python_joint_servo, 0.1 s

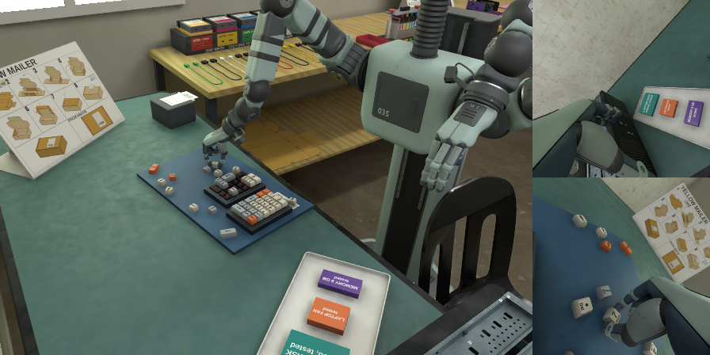R joints 137 14 -3 124 33 17 40, 442 -374 24, 0 -1 -100, 60 -80 0, 10, tips 12 23 104, 12 54 106, 5 36 62, -8 34 55. L joints 168 52 49 115 74 -19 -33, 440 280 309, 0 0 -100, -100 0 0, 81, tips 13 10 103, 18 -89 104, 3 -89 105, -11 -90 102. Torso joints 593. Base. Camera 1069 532 686, -57 -62 -55, -74 67 2
right.servo_j([2.389, 0.250, -0.044, 2.160, 0.571, 0.300, 0.705])
right.gripper.move(0.010)
right.move_thumb(0.012, 0.023, 0.104)
right.move_index(0.012, 0.054, 0.106)
right.move_middle(0.005, 0.036, 0.062)
right.move_ring(-0.008, 0.034, 0.055)
left.servo_j([2.933, 0.911, 0.857, 2.014, 1.288, -0.325, -0.576])
left.gripper.move(0.081)
left.move_thumb(0.013, 0.010, 0.103)
left.move_index(0.018, -0.089, 0.104)
left.move_middle(0.003, -0.089, 0.105)
left.move_ring(-0.011, -0.090, 0.102)
torso.move(0.593)
base.move(0.000, 0.000, 0.000)

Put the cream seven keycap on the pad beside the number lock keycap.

right.servo_j([2.383, 0.251, -0.045, 2.160, 0.571, 0.308, 0.707])
right.gripper.move(0.004)
right.move_thumb(0.012, 0.026, 0.104)
right.move_index(0.013, 0.047, 0.106)
